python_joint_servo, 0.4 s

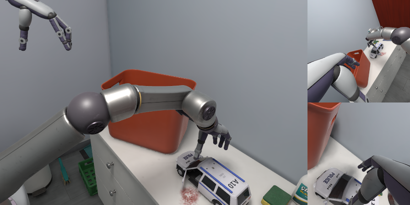R joints 14 41 58 -18 42 -5, 662 -481 947, -3 -1 -100, 99 -11 -3, 106, tips 16 -12 136, 28 115 137, 6 116 138, -18 116 134. L joints -69 16 72 -30 81 36, 316 -59 1287, 0 0 -100, -87 49 0, 106, tips 17 12 136, 28 -115 137, 5 -116 138, -18 -116 134. Camera 108 -731 1446, 63 61 -48, 71 -70 4
right.servo_j([0.237, 0.718, 1.005, -0.311, 0.729, -0.090])
right.gripper.move(0.106)
right.move_thumb(0.016, -0.012, 0.136)
right.move_index(0.028, 0.115, 0.137)
right.move_middle(0.006, 0.116, 0.138)
right.move_ring(-0.018, 0.116, 0.134)
left.servo_j([-1.201, 0.274, 1.264, -0.520, 1.406, 0.628])
left.gripper.move(0.106)
left.move_thumb(0.017, 0.012, 0.136)
left.move_index(0.028, -0.115, 0.137)
left.move_middle(0.005, -0.116, 0.138)
left.move_ring(-0.018, -0.116, 0.134)

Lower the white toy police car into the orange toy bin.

right.servo_j([0.246, 0.724, 1.024, -0.309, 0.700, -0.094])
left.servo_j([-1.201, 0.275, 1.263, -0.520, 1.407, 0.628])
